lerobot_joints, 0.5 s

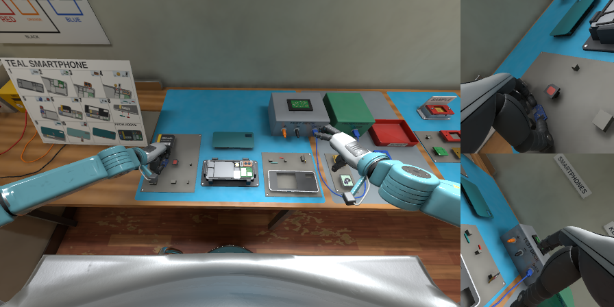R joints 7 77 -37 133 -10 -40 67, 434 -295 127, 44 -6 -90, 85 36 39, 96, tips 15 -12 123, 21 106 124, 4 106 125. L joints 37 56 -66 107 21 -44 50, 460 245 -1, 3 0 -100, -96 27 -3, 16, tips 17 -24 106, 17 -68 108, 6 -43 71. Torso joints 306. Base. Head 0 58. Camera 137 0 586, 53 0 -85, 0 -100 0
{"right_j1.pos": 6.6, "right_j2.pos": 76.5, "right_j3.pos": -36.7, "right_j4.pos": 133.0, "right_j5.pos": -10.3, "right_j6.pos": -40.4, "right_j7.pos": 66.8, "right_grip.pos": 100, "right_thumb_x.pos": 15.0, "right_thumb_y.pos": -12.0, "right_thumb_z.pos": 123.1, "right_index_x.pos": 21.2, "right_index_y.pos": 105.6, "right_index_z.pos": 124.3, "right_middle_x.pos": 4.1, "right_middle_y.pos": 106.3, "right_middle_z.pos": 125.3, "left_j1.pos": 37.5, "left_j2.pos": 55.8, "left_j3.pos": -65.5, "left_j4.pos": 107.2, "left_j5.pos": 21.4, "left_j6.pos": -44.5, "left_j7.pos": 50.3, "left_grip.pos": 17, "left_thumb_x.pos": 16.8, "left_thumb_y.pos": -24.5, "left_thumb_z.pos": 106.2, "left_index_x.pos": 17.0, "left_index_y.pos": -68.4, "left_index_z.pos": 107.8, "left_middle_x.pos": 6.1, "left_middle_y.pos": -43.3, "left_middle_z.pos": 71.3, "t1.pos": 305.7, "forward.pos": 0.0, "left.pos": 0.0, "turn_left.pos": 0.0, "pan.pos": 0.1, "tilt.pos": 58.0}

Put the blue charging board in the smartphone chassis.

{"right_j1.pos": 6.5, "right_j2.pos": 76.6, "right_j3.pos": -36.7, "right_j4.pos": 133.1, "right_j5.pos": -10.4, "right_j6.pos": -40.4, "right_j7.pos": 66.9, "right_grip.pos": 100, "right_thumb_x.pos": 15.0, "right_thumb_y.pos": -12.0, "right_thumb_z.pos": 123.1, "right_index_x.pos": 21.2, "right_index_y.pos": 105.6, "right_index_z.pos": 124.3, "right_middle_x.pos": 4.0, "right_middle_y.pos": 106.3, "right_middle_z.pos": 125.3, "left_j1.pos": 37.9, "left_j2.pos": 56.4, "left_j3.pos": -65.3, "left_j4.pos": 108.6, "left_j5.pos": 22.1, "left_j6.pos": -45.6, "left_j7.pos": 50.2, "left_grip.pos": 1, "left_thumb_x.pos": 16.9, "left_thumb_y.pos": -26.8, "left_thumb_z.pos": 105.9, "left_index_x.pos": 17.3, "left_index_y.pos": -64.0, "left_index_z.pos": 106.7, "left_middle_x.pos": 6.1, "left_middle_y.pos": -43.4, "left_middle_z.pos": 65.8, "t1.pos": 305.6, "forward.pos": -0.2, "left.pos": 0.0, "turn_left.pos": 0.0, "pan.pos": 0.1, "tilt.pos": 57.9}
